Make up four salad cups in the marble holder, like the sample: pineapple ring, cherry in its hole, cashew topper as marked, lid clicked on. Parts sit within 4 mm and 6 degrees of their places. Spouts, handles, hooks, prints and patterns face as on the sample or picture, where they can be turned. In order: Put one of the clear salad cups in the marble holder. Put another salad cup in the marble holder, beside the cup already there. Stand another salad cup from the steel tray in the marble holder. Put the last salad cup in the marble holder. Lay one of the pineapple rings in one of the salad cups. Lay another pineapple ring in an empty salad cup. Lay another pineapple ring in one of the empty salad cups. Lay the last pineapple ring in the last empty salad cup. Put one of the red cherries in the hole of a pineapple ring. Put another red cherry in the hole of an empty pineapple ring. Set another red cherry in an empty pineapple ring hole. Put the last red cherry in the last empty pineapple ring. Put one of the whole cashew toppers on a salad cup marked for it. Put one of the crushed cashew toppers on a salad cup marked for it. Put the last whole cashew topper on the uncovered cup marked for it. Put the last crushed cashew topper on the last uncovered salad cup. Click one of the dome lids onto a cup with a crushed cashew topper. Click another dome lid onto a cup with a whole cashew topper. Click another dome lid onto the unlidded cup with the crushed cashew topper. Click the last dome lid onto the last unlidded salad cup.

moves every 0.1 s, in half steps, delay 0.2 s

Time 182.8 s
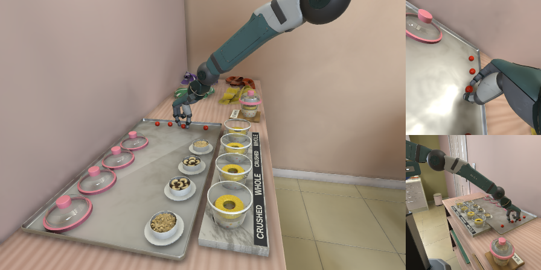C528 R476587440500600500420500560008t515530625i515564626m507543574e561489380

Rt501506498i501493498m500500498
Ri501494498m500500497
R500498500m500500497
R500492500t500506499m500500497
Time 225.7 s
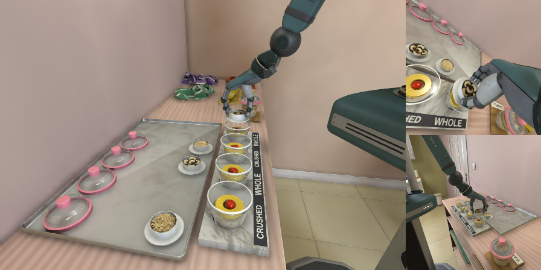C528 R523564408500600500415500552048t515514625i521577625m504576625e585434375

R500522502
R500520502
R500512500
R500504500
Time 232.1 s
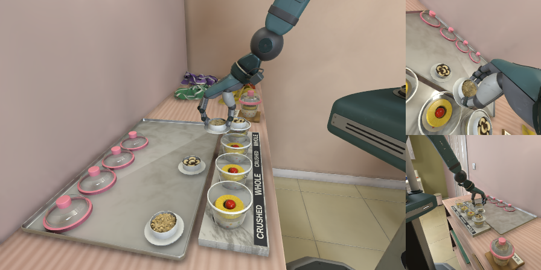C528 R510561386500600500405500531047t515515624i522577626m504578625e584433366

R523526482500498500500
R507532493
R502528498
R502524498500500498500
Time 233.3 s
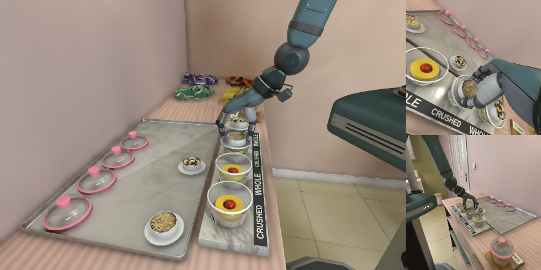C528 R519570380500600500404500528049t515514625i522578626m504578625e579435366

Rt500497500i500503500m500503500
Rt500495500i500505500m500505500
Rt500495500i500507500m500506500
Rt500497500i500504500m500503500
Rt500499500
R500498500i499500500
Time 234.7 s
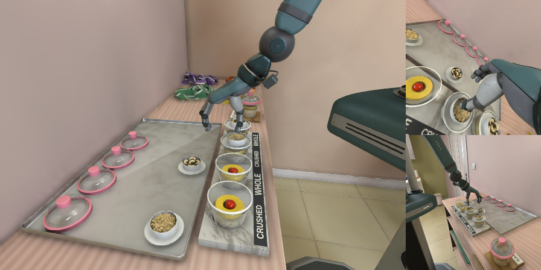C528 R503562377500600500402500522065t515507625i521587626m504587625e578435364

R429552480500494502500
R455564488500496502500
R479554494
R495536497
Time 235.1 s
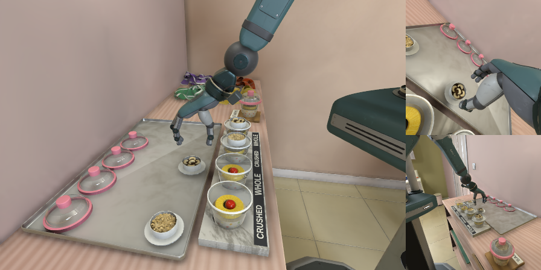C528 R487573373501600500401501516065t515507625i521587626m504587625e563446364

R502518498
R502508500
R500502500
hold
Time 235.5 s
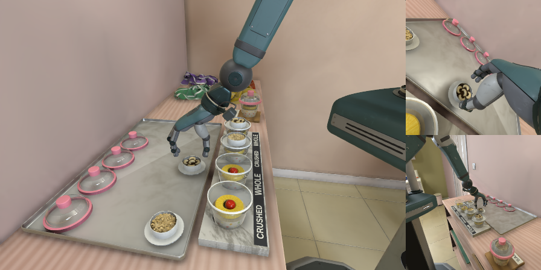C528 R486578373500600500401500516065t515507625i521587626m504587625e559449364

hold
R502514500
R500528500
R500530500
R500526500
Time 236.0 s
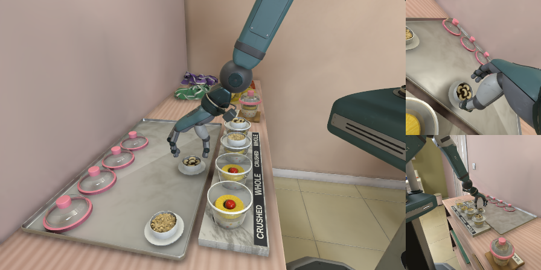C528 R487580373500600500401500516065t515507625i521587626m504587625e557451365

R502516500
hold
hold
Rt500506500i500495500m500494500
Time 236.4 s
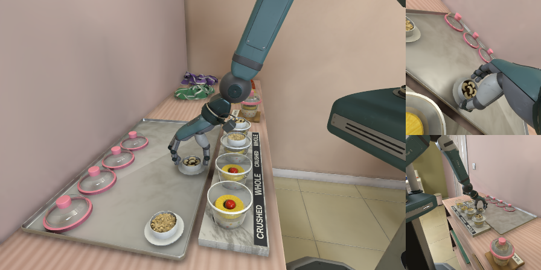C528 R486585373500600500401500516065t515507625i521587626m504587625e555454365

Rt500512500i500489500m500488500
Ri500489500m500488500
Rt500505500m500497500
Rt500502499i500501499m500501499
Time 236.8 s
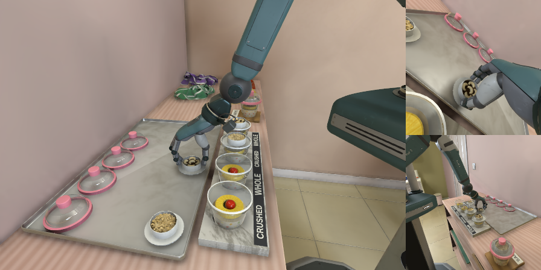C528 R486585373500600500401500516049t515515625i521578626m504578626e555454365

Rt501507499i499499499m500500499
R500498500t501509499i499497499m501498499
R500490500m501497499
R500482500t500509499i500493499m500494499
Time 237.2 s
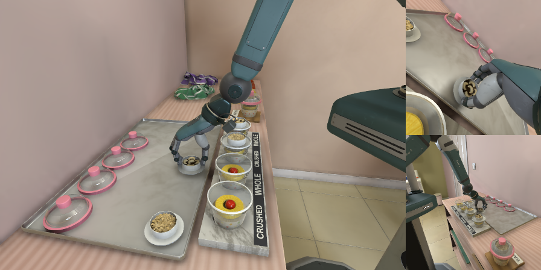C528 R486585373500600500401500516048t515516624i521579625m504580625e555454365

R500474500
R500466500t500510499i500493500
R502468500
R500474500
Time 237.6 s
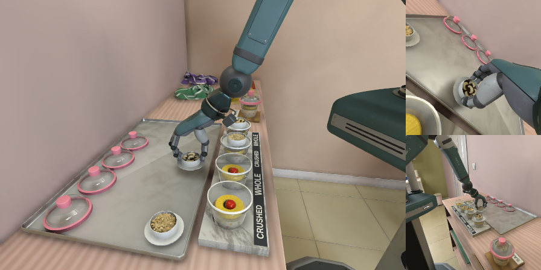C528 R486579373500600500401500516047t515516624i521578625m504578625e558450365

R500486500
hold
hold
R504480497500500500500
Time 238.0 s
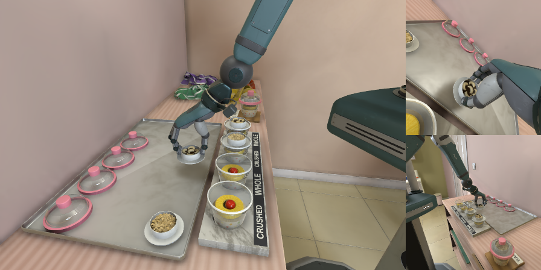C528 R486576373500600500401500516047t515516624i521578626m504578625e560448364

R511460492500498500500
R532446476500496500500
R556444459500492500500
R573454446500490500500
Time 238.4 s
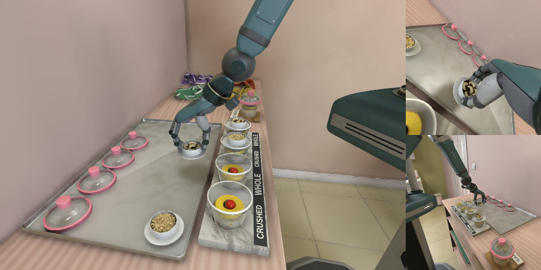C528 R490569370500600500401500515047t515516624i521578626m504578625e567442362

R582470438500488500500
R578484439500486498500
R567496445500488498500
R548512461500492498500
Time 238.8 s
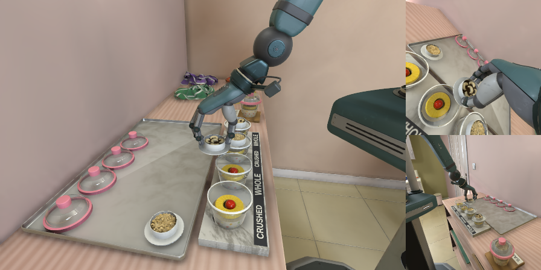C528 R506561358500600501400500506047t515516624i521578626m504578625e581433357

R526526477500496498500
R510530488500498500500
R503528495
R502524498
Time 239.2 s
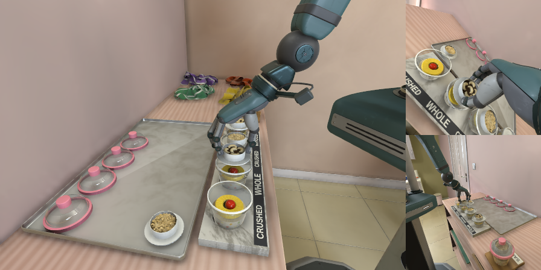C528 R513566353500600500400500501047t515516624i521578626m504578625e580434355

R500522500
R500514500
R500504500
R500500500500500500500
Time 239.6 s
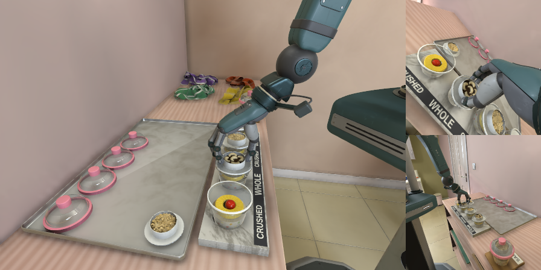C528 R513570353500600500400500501047t515516624i521578626m504578625e576436355

hold
Rt499508499i500496499m501497500
Rt500503500i500499500m500499500
Rt500499500i500501500m500501500
Rt501497500i500503500m500503500
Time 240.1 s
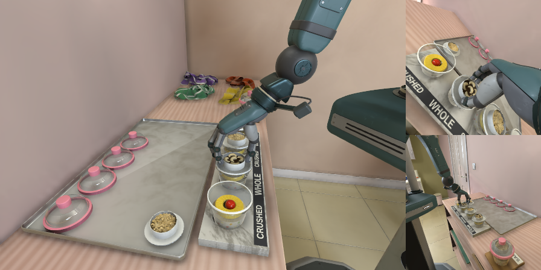C528 R513570352500600500400500501048t515516624i521578625m504579625e576436355

Rt500495500i500505500m500505500
Rt500495500i500505500m500505500
Rm500502500
hold
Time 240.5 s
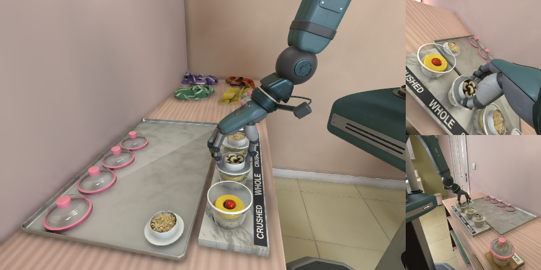C528 R513570352500600500400500501056t515512624i522582625m504583625e576436355

R500496500
R500482500
R500468498
R490464490500498500500
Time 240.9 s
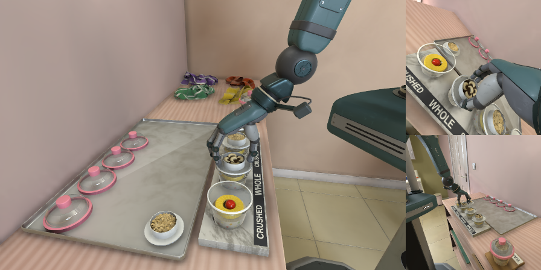C528 R513569352500600500400500501060t515509624i522584625m504584625e577435355

R473468476500494500500t500497500i500503500m500503500
R450482458500490500500
R433496443500486498500
R426506438500486500500
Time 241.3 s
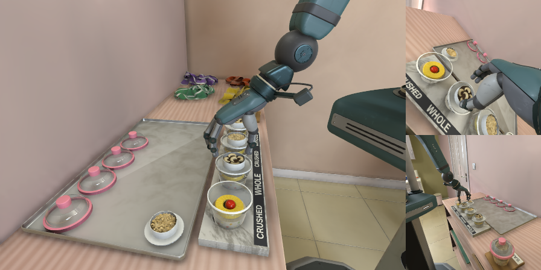C528 R509562349500600500400500498063t515508624i522586626m504585625e580434354

R425510436500486500500
R425510434500488500500
R425512434498490502500
R427522436498490502500
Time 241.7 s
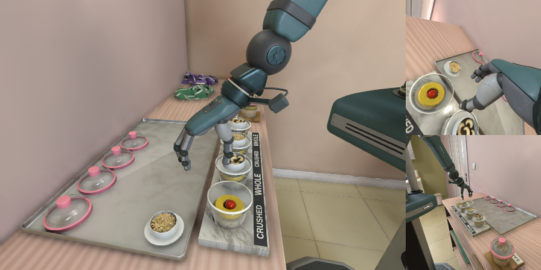C528 R492564336501600500401501487065t515506624i522587625m504587625e570440348

R435532443500490502500
R451546456
R469554473498496502500
R485544486
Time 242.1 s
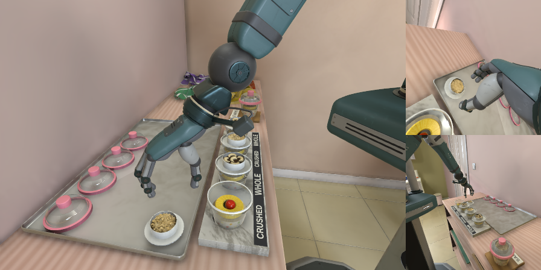C528 R477569323501600500402501480066t515506624i522587625m504587625e559450343

R497528496500500500500
R502514500
R502506500
hold
